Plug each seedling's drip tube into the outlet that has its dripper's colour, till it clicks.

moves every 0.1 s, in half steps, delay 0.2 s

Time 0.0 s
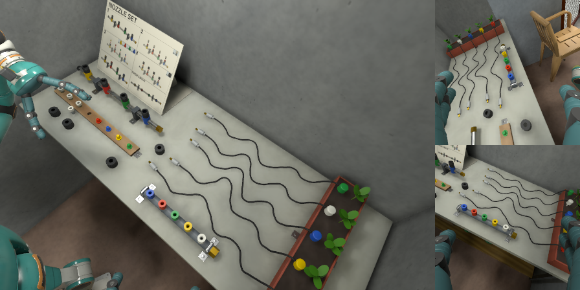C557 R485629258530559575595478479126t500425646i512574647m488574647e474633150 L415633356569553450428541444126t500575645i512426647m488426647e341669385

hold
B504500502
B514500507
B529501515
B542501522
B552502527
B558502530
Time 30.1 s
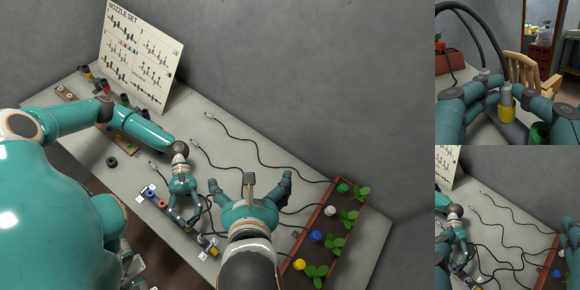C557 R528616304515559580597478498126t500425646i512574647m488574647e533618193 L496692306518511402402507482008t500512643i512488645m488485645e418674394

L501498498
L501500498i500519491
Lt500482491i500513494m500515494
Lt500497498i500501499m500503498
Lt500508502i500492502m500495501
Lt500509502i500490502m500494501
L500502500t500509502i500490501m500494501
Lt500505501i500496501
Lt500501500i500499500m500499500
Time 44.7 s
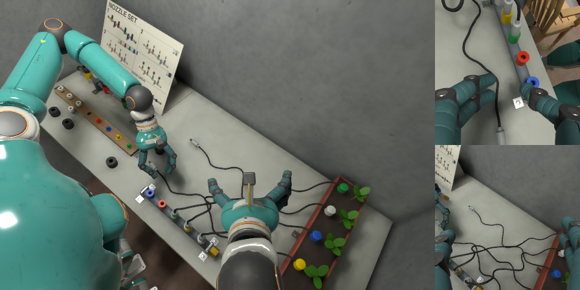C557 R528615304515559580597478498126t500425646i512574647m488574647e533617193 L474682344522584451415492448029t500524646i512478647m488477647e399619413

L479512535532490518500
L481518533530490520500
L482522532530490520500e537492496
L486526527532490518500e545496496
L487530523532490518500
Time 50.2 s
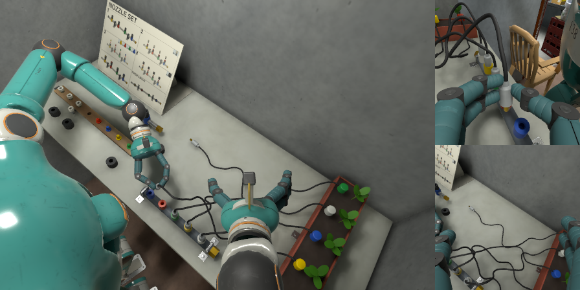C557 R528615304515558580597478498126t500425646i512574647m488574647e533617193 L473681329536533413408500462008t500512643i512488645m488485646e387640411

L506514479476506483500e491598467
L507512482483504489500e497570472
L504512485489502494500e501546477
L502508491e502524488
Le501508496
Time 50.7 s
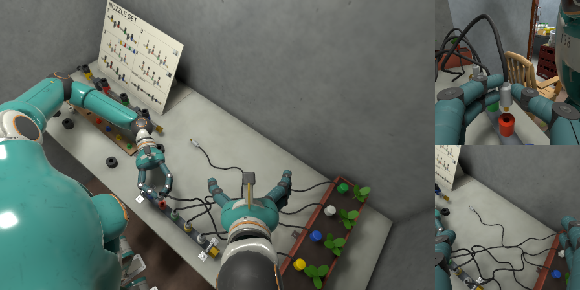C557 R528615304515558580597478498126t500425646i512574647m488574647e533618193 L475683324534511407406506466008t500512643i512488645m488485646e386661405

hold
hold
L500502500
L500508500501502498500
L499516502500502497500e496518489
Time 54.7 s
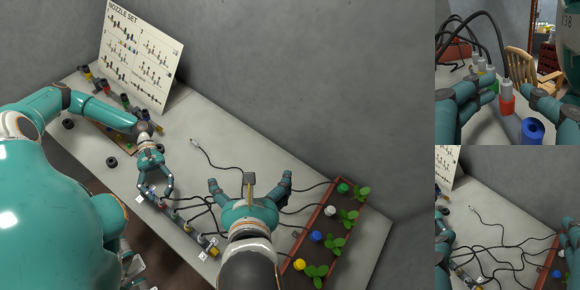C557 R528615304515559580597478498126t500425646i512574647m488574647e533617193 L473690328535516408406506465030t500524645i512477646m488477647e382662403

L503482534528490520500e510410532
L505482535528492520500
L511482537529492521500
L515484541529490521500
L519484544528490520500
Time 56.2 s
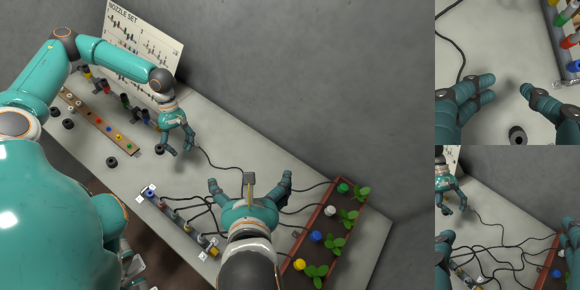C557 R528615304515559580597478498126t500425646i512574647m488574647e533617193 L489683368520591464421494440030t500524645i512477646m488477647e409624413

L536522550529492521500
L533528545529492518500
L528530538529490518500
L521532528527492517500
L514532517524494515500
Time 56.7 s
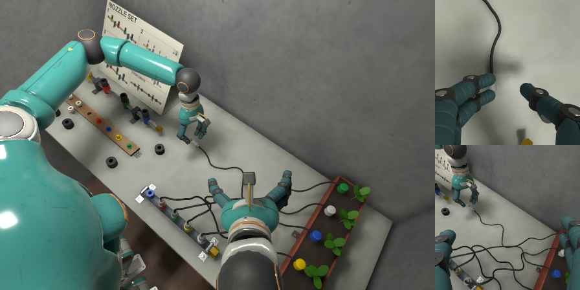C557 R528616304515559580597478498126t500425646i512574647m488574647e533617193 L498688381506599488427496432030t500524645i512477646m488477647e423624409

L508530509515496510500
L505524504509496505500
L500514503
hold
L500500500
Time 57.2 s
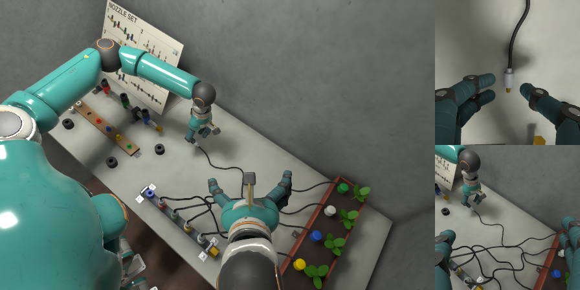C557 R528616304515559580597478498126t500425646i512574647m488574647e533617193 L501696386494600506431500427030t500524645i512477646m488477647e434627405

hold
L500502500
L498514499
L497526497499500502500
L497534500
L499536502
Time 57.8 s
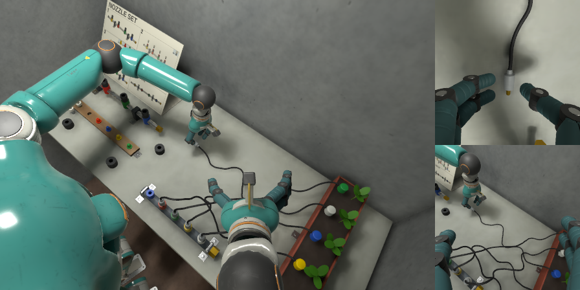C557 R528616304515559580597478498126t500425646i512574647m488574647e533618193 L501700386494600506431500427030t500524645i512477646m488477647e434628405

L500532500
L498524499t500496500i500504500m500505500e504506498
L498516499t500495500
L500508500t500495500i500504500m500506500
Lt500499500i500501500m500501500
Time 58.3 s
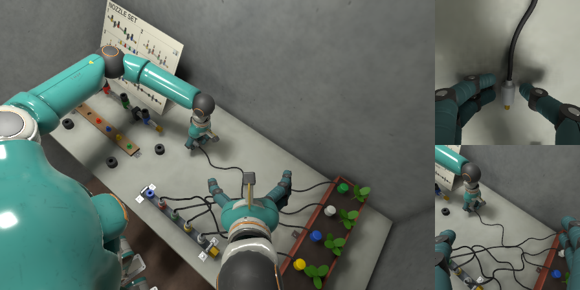C557 R528616304515559580597478498126t500425646i512574647m488574647e533618193 L501707386493600505431499427026t500522645i512479646m488479647e435631404

Lt500493498i500506499m500506498
Lt500486495i500511497m500511496
Lt500478490i500518494m500517493
Lt500474485i500520491m500523489
Lt500474486i500519492m500523490
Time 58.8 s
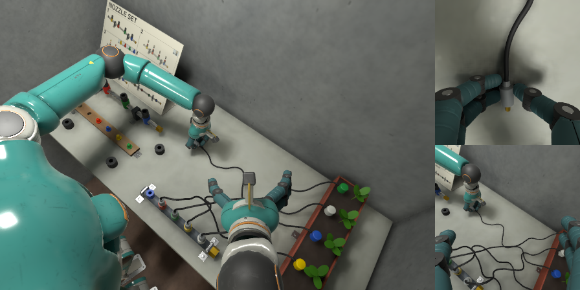C557 R528616304515559580597478498126t500425646i512574647m488574647e533618193 L501707386494600505431500427011t500514644i512487645m488485646e435631404

Lt500475486
hold
Li500519491
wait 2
L500486500498500499500
L497470497495502496500
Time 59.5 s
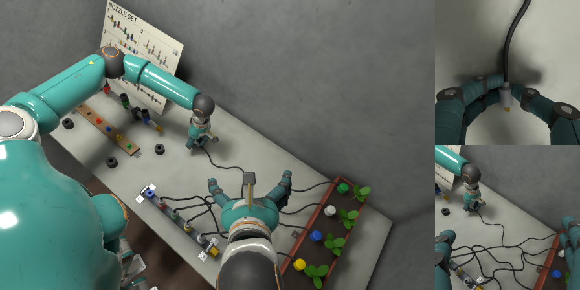C557 R528615304515559580597478498126t500425646i512574647m488574647e533618193 L501707386494600505431499427008t500512643i512488645m488485646e435631404

L494456492488504490500
L487450487480506484500
L482450480475506480500
L476454475472506477500
L473458470472508477500
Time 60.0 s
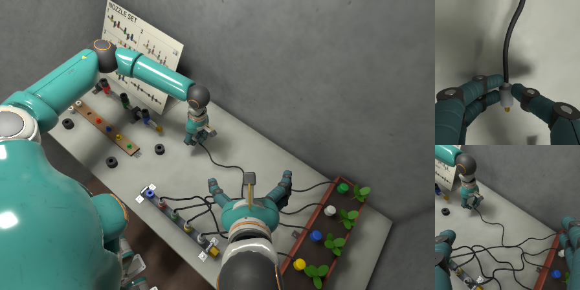C557 R528615304515558580597478498126t500425646i512574647m488574647e533618193 L500699384501600497429498429008t500512643i512488645m488485646e428628407

L471462466472508477500
L468468461474508478500
L465472458472508480500
L461476456471508479500e428490506
L461478453472506477500
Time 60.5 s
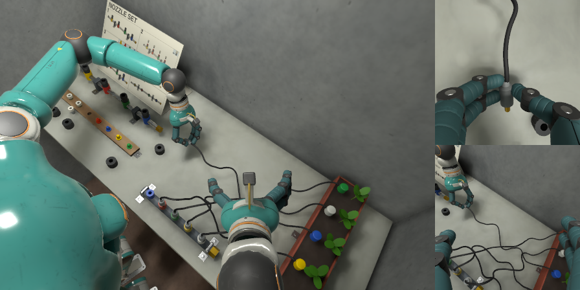C557 R528615304515558580597478498126t500425646i512574647m488574647e533618193 L491687373522593469423497436008t500512643i512488645m488485646e405626413

L460482451472506477500
L458486450471508479500
L458488450472508477500
L460492451472508477500
L460496451472508477500
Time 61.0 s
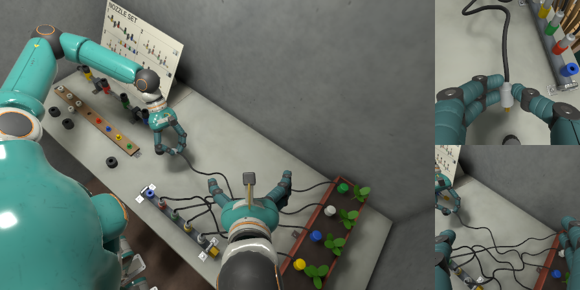C557 R528616304515559580597478498126t500425646i512574647m488574647e533618193 L482682361536577447419498442008t500512643i512488645m488485646e390624413

L462498451472508477500
L464500452472508477500
L467502455472508477500
L469504456472508477500
L472508459472508477500
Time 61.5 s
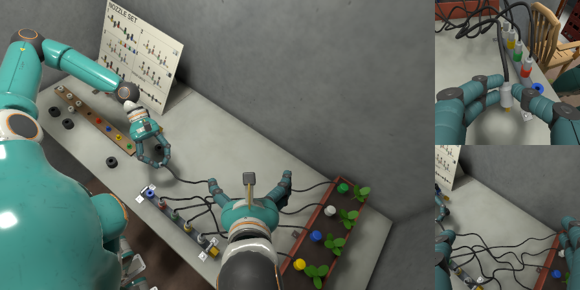C557 R528615304515558580597478498126t500425646i512574647m488574647e533617193 L471680346546550426414502448008t500512643i512488645m488485646e374630410

L478510464472508477500e472580480
L482512465474508478500e472598472
L488512470475508480500e477600465
L493512476480506481500e482590462
L498512480486504486500e490568468
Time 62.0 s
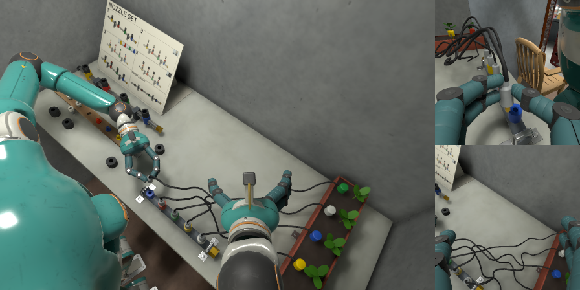C557 R528616304515559580597478498126t500425646i512574647m488574647e533618193 L465682336547523415412507453008t500512643i512488645m488485646e368647406

L500514484492502494500e498546477
L502508491497502497500e502522488
Le501508496
L500500500
hold
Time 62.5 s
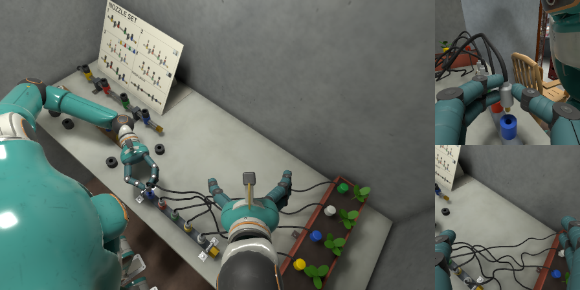C557 R528615304515559580597478498126t500425646i512574647m488574647e533617193 L464684332546507411411510455008t500512643i512488645m488485646e366663398

hold
L499506502501500498500
L499516502503500497500e495514491
L499520502503500497500e493522486
L499520502503500497500e494522485
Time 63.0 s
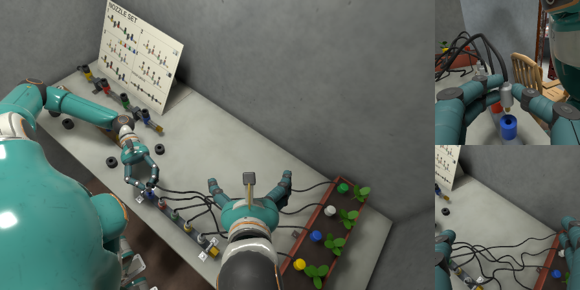C557 R528616304515559580597478498126t500425646i512574647m488574647e533617193 L464685332545508411411511456008t500512643i512488645m488485646e365664397

L499518502e496516489
L500516500e498510493
L500518500e501508496
L500518500e501508496
L500518500e501510496
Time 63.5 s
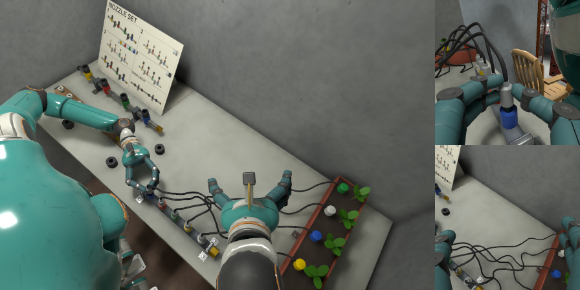C557 R528615304515558580597478498126t500425646i512574647m488574647e533617193 L464690332546508411411514456008t500512643i512488645m488486646e365668395

L500520500e499508494
L500522503e501508496
L500522503e501506496
Le500506497
hold
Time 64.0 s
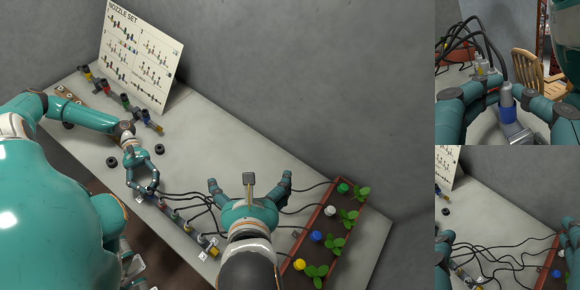C557 R528615304515558580597478498126t500425646i512574647m488574647e533617193 L463693332545508411411514456008t500512643i512488645m488485646e365670394

hold
L500510500
L500504500
L500500500
L500496500
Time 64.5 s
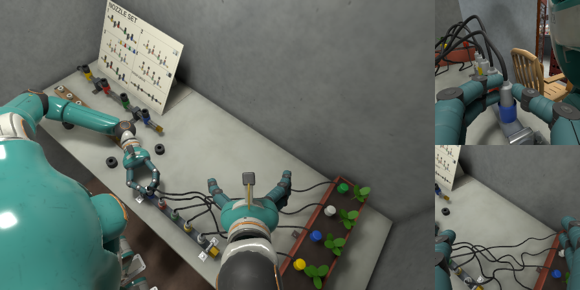C557 R528616304515559580597478498126t500425646i512574647m488574647e533618193 L463693332545508411411513456008t500512643i512488645m488485646e365670394

L500494500
hold
L501496498500500500500
hold
L500496500
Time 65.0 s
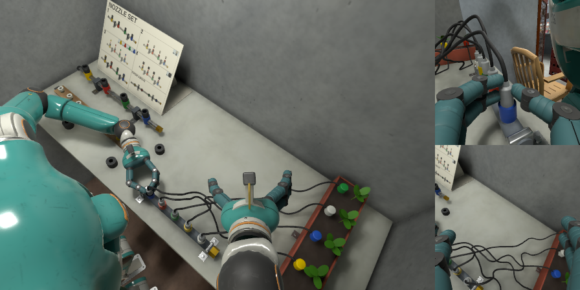C557 R528615304515558580597478498126t500425646i512574647m488574647e533618193 L463692332546509411411513456008t500512643i512488645m488485646e364669394

hold
L500500500
Lt500478488i500517492m500521491
Lt500490495i500507497m500510496
Lt500504501i500496501m500498500
Lt500509503i500492502m500494501
Lt500510503i500491502m500493501
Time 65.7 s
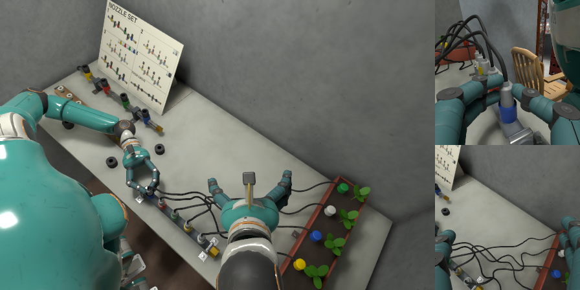C557 R528615304515558580597478498126t500425646i512574647m488574647e533617193 L463692332546509411411513456009t500513643i512488645m488485646e365669394

Lt500508502
Lt500503500i500497500m500498500
hold
L498500506502500501500t500506500i500493500m500493500
L492498516503500503500t500515500i500484500m500484500
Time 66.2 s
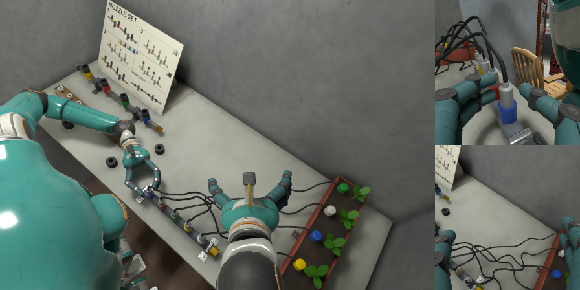C557 R528616304515559580597478498126t500425646i512574647m488574647e533618193 L463692332546509411411513456027t500523646i512479647m488479647e365669394

L486492527509500505500t500518500i500481500m500481500
L483486533521500509500i500486500
L481480539528500513500
L480474540530500517500
L480468540530500517500
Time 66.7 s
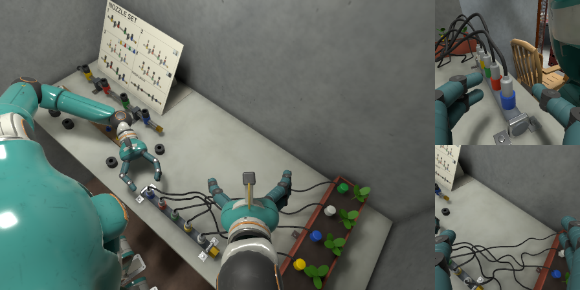C557 R528615304515558580597478498126t500425646i512574647m488574647e533618193 L460690339545524414411513457064t500541646i512460647m488460647e362656400

L481462539531502515500
L482456537531502515500e503374518
L482450537531500515500e504366508
L482448534529500516500e504368493
L483448530525500513500e508372481
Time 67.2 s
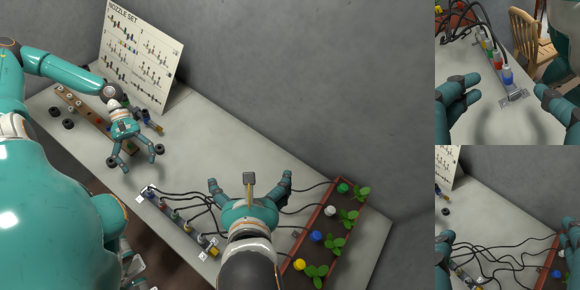C557 R528616304515559580597478498126t500425646i512574647m488574647e533618193 L455681349539552424409512461065t500542646i512459647m488459647e361631405

L488460521520500511500e515388476
L493470515512500505500e513414475
L494484511503500503500e508450484
L498492506e504480493
L500498503500500500500
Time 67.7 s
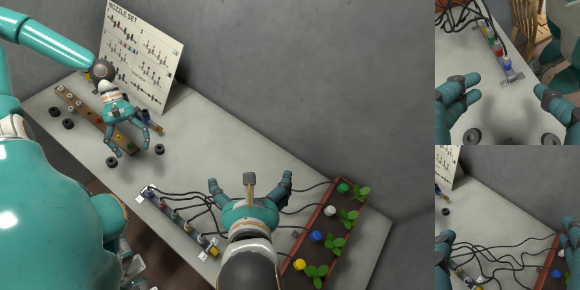C557 R528615304515558580597478498126t500425646i512574647m488574647e533617193 L451670356534568435408511463065t500542646i512459647m488459647e364599401

hold
hold
hold
hold
hold
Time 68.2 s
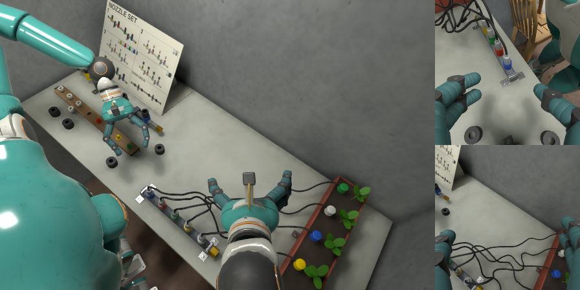C557 R528615304515558580597478498126t500425646i512574647m488574647e533618193 L451669356534568435408510462065t500542646i512459647m488459647e365596400

hold
hold
hold
hold
hold
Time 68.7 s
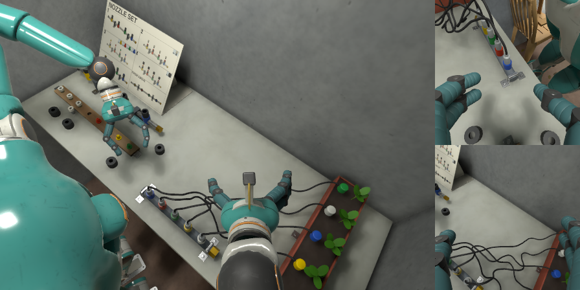C557 R528615304515559580597478498126t500425646i512574647m488574647e533618193 L451669356534568435408510463065t500542646i512459647m488459647e365596400

done
